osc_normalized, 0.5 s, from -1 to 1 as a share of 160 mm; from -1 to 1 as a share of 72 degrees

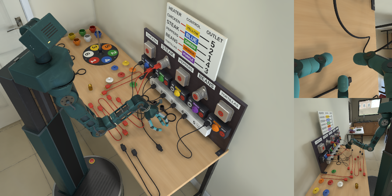R 464 303 88, 74 -11 -66, 29 -83 47, 39, tips 0 -28 152, 24 14 152, -25 14 152. Base. Camera 704 -571 1308, -25 63 -73, 92 38 1

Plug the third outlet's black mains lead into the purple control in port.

[0.034, -0.343, -0.135, 0.049, -0.108, -0.348, 0.47, 0.000, 0.000, 0.000, 0.000, 0.000, 0.000, 0.000, 0.000, 0.000, 0.000, 0.000, 0.000]
